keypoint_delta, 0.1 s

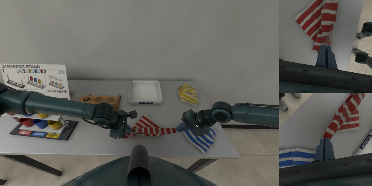R 202 493 263, -46 88 15, -75 -47 47, 2. L -53 491 256, 35 92 19, -4 22 -98, 2. Base. Head 0 43. Camera 578, 0 68 73, 100 0 0

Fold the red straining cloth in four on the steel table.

R499507490505502500498498504 L501507490498501497498499506
